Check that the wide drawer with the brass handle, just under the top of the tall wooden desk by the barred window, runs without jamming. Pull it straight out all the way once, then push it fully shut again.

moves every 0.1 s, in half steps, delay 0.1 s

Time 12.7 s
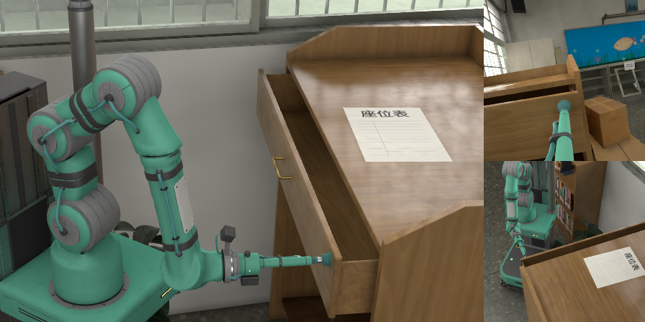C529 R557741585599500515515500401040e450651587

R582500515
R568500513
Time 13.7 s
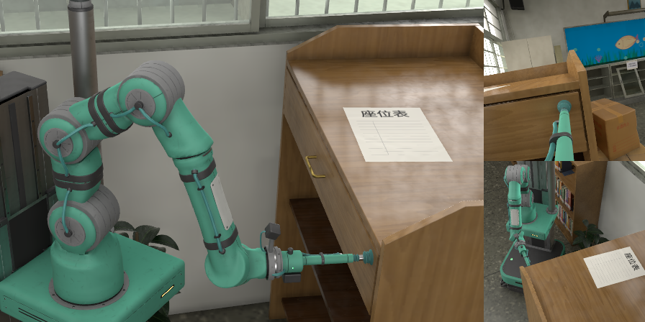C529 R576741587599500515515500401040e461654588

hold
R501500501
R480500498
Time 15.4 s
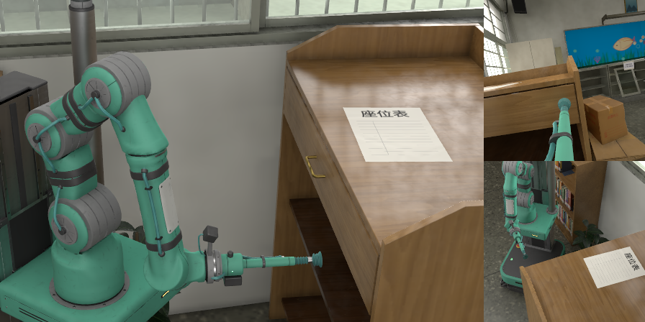C529 R546741583599500515515500401040e445650587

hold
hold
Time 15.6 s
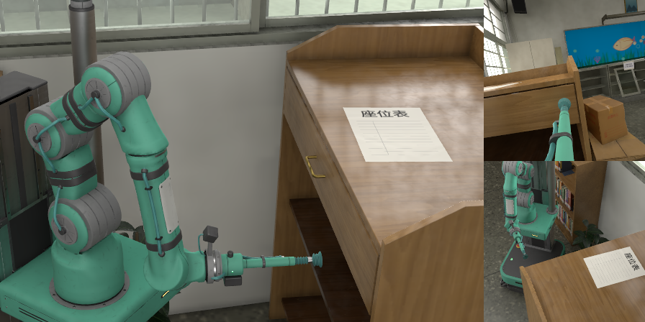C529 R546741583599500515515500401040e445650587

hold
hold
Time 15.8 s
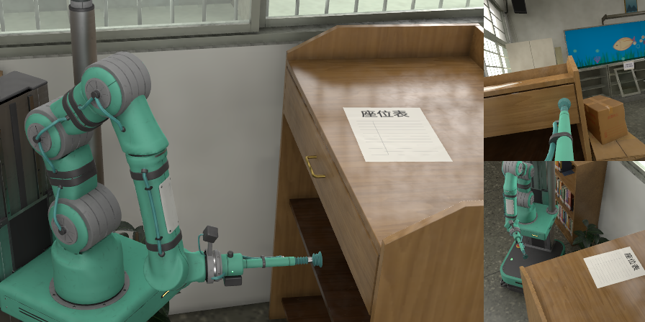C529 R546741583599500515515500401040e445650587

done
